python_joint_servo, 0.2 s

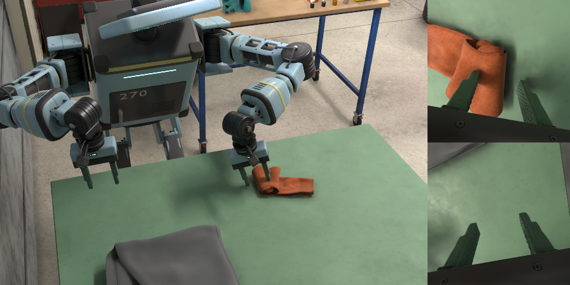R joints 130 39 -83 86 99 -98 -123, 574 -216 174, 2 11 -99, -15 -98 -11, 58. L joints 133 38 -112 104 84 -87 49, 529 242 30, 9 29 -95, -27 -91 -30, 55. Torso joints 350. Base. Camera 1702 -267 1091, -77 24 -59, 30 95 0
right.servo_j([2.270, 0.684, -1.447, 1.497, 1.735, -1.708, -2.147])
right.gripper.move(0.058)
left.servo_j([2.325, 0.658, -1.949, 1.809, 1.466, -1.517, 0.848])
left.gripper.move(0.055)
torso.move(0.350)
base.move(0.000, 0.000, 0.000)

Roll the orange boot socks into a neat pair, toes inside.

left.servo_j([2.319, 0.648, -1.959, 1.810, 1.447, -1.522, 0.862])
left.gripper.move(0.048)
